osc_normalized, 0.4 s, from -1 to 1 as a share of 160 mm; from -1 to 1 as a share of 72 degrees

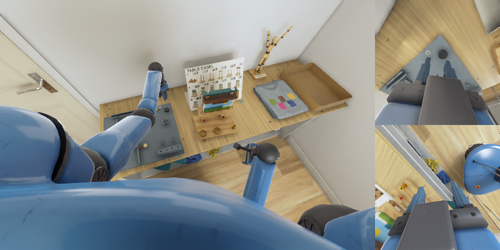R 360 -244 889, 25 -2 -97, -97 2 -25, 66. L 662 310 873, 1 -1 -100, -38 -93 1, 36. Base. Camera 94 14 1593, 47 10 -88, 21 -98 0

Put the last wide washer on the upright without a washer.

[0.000, 0.000, 0.000, 0.000, 0.000, 0.000, -0.41, -0.037, 0.231, -0.125, 0.007, 0.006, 0.006, 0.23, 0.000, 0.000, 0.000]
